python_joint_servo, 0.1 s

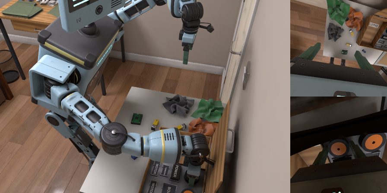R joints 98 30 -77 51 77 -86 19, 647 -316 79, 0 0 -100, 1 -100 0, 68. L joints 147 21 -105 80 -60 94 -125, 522 110 385, 0 0 -100, 0 -100 0, 110. Torso joints 435. Base. Camera 643 -932 1096, -22 69 -69, 96 29 -2
right.servo_j([1.719, 0.520, -1.353, 0.883, 1.339, -1.495, 0.338])
right.gripper.move(0.068)
left.servo_j([2.559, 0.374, -1.834, 1.396, -1.039, 1.635, -2.174])
left.gripper.move(0.110)
torso.move(0.435)
base.move(0.000, 0.000, 0.000)

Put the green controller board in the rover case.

right.servo_j([1.724, 0.523, -1.351, 0.890, 1.339, -1.503, 0.341])
right.gripper.move(0.076)
